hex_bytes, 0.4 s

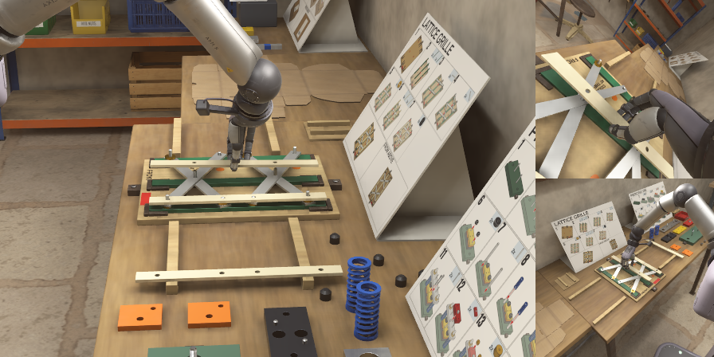R -53 571 1389, -12 99 -1, -9 0 100, 17, tips 14 24 105, 18 53 106, 4 53 106, -10 53 103. Base. Camera 628, 0 40 92, 100 -1 0

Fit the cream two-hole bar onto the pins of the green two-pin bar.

7EC80B8348027DD7D6F8E800800800800800800800800800800800800800800800
